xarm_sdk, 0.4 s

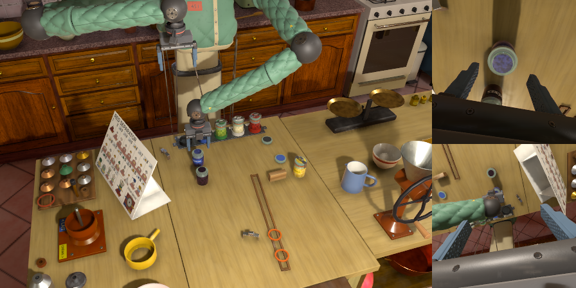R 613 -193 578, 0 0 -100, 0 -100 0, 110. L 539 -119 111, -1 0 -100, 2 100 0, 77. Base. Camera 1899 -335 1297, -74 16 -65, 22 98 0
right.set_servo_cartesian([613.1, -192.8, 577.5, 180.0, 0.1, 0.0])
right.set_gripper_position(850)
left.set_servo_cartesian([539.3, -118.8, 111.1, -180.0, -0.5, 179.0])
left.set_gripper_position(593)
base.move(0.0, 0.0, 0.0)

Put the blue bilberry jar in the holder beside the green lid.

right.set_servo_cartesian([613.1, -192.8, 577.7, 179.9, 0.2, 0.0])
left.set_servo_cartesian([548.2, -125.1, 109.8, -179.9, -0.2, 170.8])
